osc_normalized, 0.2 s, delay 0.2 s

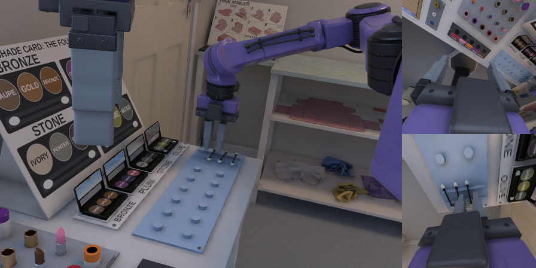R 299 -525 35, 0 0 -100, 92 -38 0, 20. L 513 0 294, 0 0 -100, 0 -100 0, 94. Base. Camera 480 336 409, -16 -92 -37, -99 13 10

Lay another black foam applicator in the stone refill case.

[0.002, 0.001, -0.024, 0.000, 0.000, 0.000, 0.58, 0.000, 0.000, 0.000, 0.000, 0.000, 0.000, -1.00, 0.000, 0.000, 0.000]
